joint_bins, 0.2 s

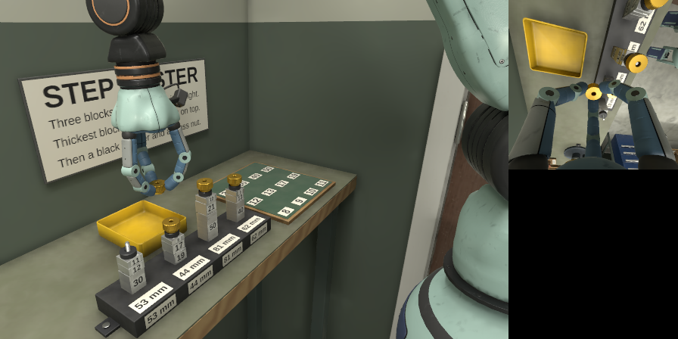R joints -21 17 102 -4 56 -138, 425 166 128, -3 -2 -100, -95 31 2, 19, tips 0 -18 146, 16 9 146, -14 8 146. Torso joints 271. Base. Camera 12 482 354, 54 -75 -38, -82 -58 -1

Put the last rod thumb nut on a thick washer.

106 128 125 127 135 85 8 128 128 128 128 128 128 128 128 128 128 128 128 128
